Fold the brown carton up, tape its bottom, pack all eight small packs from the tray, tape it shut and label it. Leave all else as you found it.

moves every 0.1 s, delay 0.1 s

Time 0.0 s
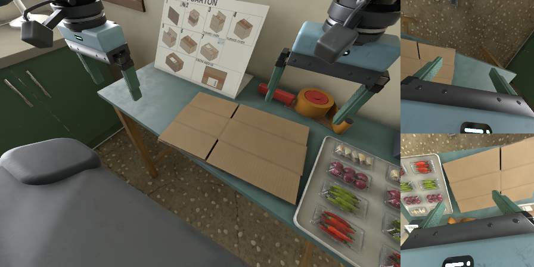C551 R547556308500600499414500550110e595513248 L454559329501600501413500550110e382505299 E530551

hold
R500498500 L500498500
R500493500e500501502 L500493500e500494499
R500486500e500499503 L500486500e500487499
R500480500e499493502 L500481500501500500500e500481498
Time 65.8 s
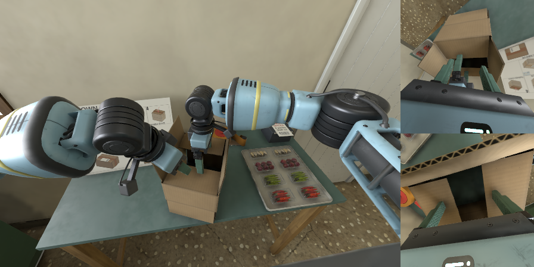C540 R504611345507600498475500403110e572549318 L482590323530588536423500563060e395555287 E491540

L473490511502522499500
L477493513503521499500
L482496517503522499500
L485499520503523499500
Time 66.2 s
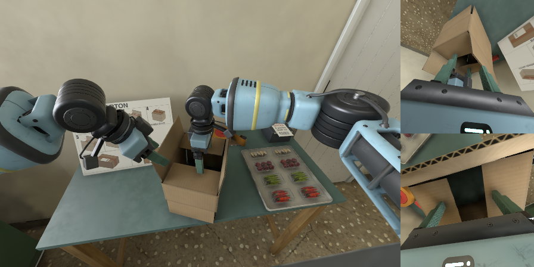C540 R504611345507600498475500403110e572549318 L471586329543587526448500585060e383556279 E491540

L489501523503524499500
L493504525504525499500
L496506525504524499500
L496507525504523499500
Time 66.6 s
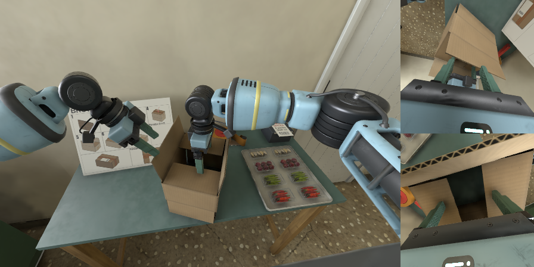C540 R504611345507600498475500403110e572549318 L467586339552585512483497598060e384559279 E491540

L496507526504523499500
L497507526504523499500
L505512522503518500500
L512515517503512500500e525500515
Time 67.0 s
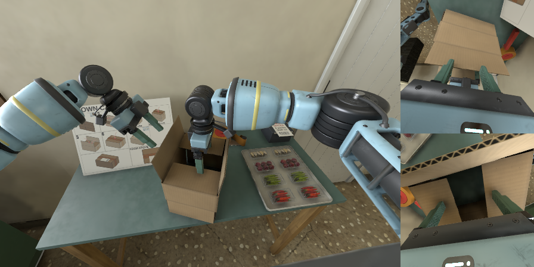C540 R504611345507600498475500403110e572549318 L465589349556583497517492598060e394561286 E491540

L515511508502506500500
L514503501501502500500
L509501499
hold
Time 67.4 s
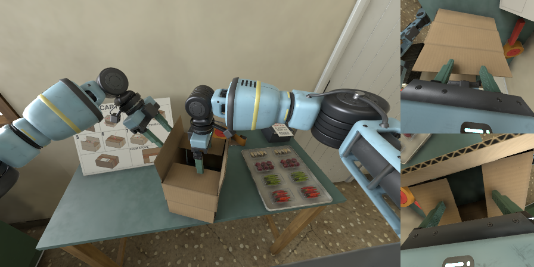C540 R504611345507600498475500403110e572549318 L471593352556583494525490596060e402561291 E491540

hold
hold
L506498499
L512497497
L515497496
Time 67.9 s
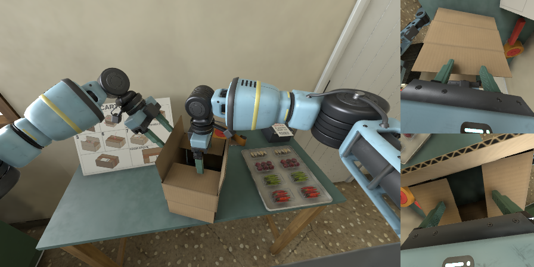C540 R504611345507600498475500403110e572549318 L472593352555583494525490596060e403561291 E491540

L516499496
L516501496
L516503495
L517505495
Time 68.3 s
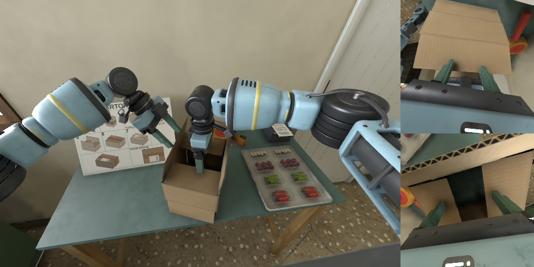C540 R504611345507600498475500403110e572549318 L479592351555583495525490596060e405561292 E491540

L518508495
L518511496
L517514496
L515516496e505506501
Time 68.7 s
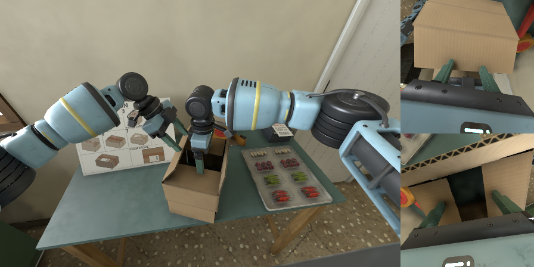C540 R505611345507600498475500403110e572549318 L485595349555583494525490596060e408563293 E491540

R499498501 L513518496e504507501
R500477500 L510519497e504509500
R502454500500500501460 L507520498e503510499
R504445499501500502460 L504519499
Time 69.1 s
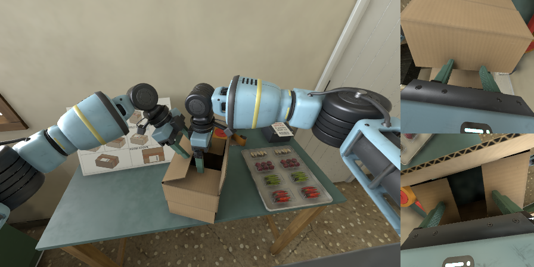C540 R505607344507600498475500403110e573547318 L491601347555583494525490596060e410566293 E491540

R508452497501500503460 L502518499
R517468495502500510465 L500513499
R526482493504500517500e557500486
R531491490505500521500e567508478
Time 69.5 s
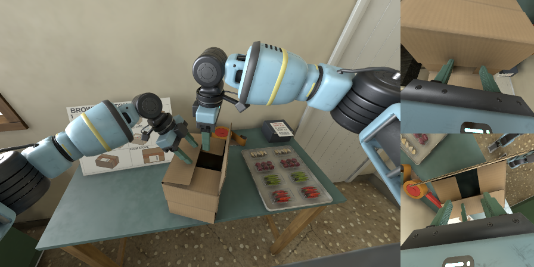C540 R509587343499600500475500403066e582539316 L493607347556583494525490596060e412568293 E491540

R531493489506500522500
R528497490505500521500
R524502492505500520500
R518508495505500520500
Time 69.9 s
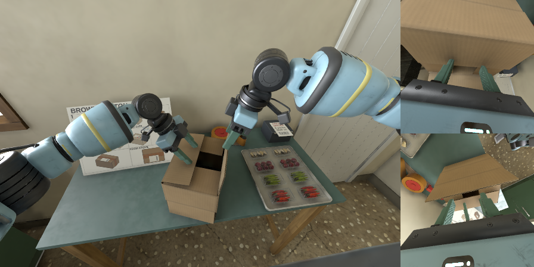C540 R520584340471595508475501403060e609544304 L492607347555583494525490596060e411569293 E491540

R512514498504500517500
R500518501502499510500
R489518503
R484512504500500501500
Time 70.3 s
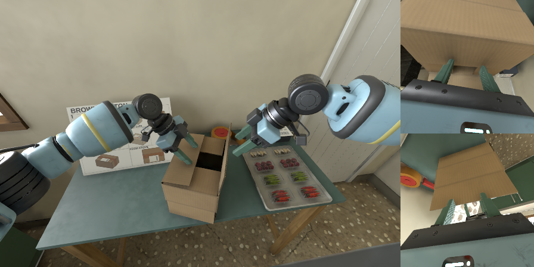C540 R526589338446583514475500403060e623553293 L492607347555583494525490596060e411569293 E491540

R485504504
R486500504
R485500504
R484502504
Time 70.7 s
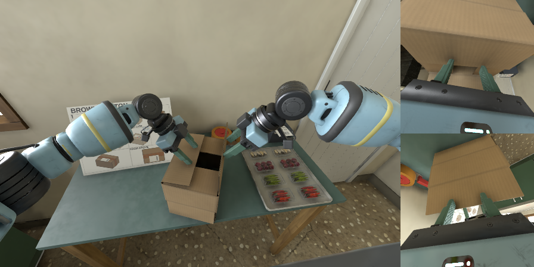C540 R520592340446583514475500403060e619554297 L492607347555583494525490596060e411569293 E491540

R483504505e487498511
R483507505
R484508504
R490506503
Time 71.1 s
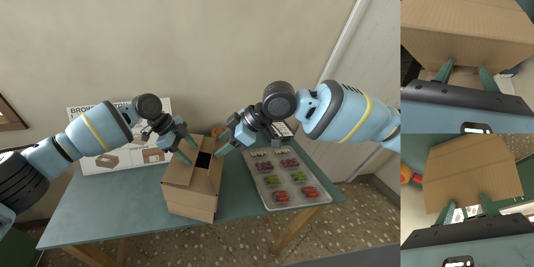C540 R513594341446583514475500403060e613554301 L492607347555583494525490596060e411568293 E491540

hold
hold
hold
R493507503
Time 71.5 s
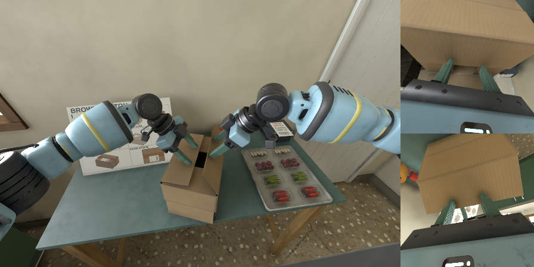C540 R511595342445583514475500403060e612555303 L492607347555583494525490596060e411568293 E491540

R487514504
R486519504
R490520504
R494521503
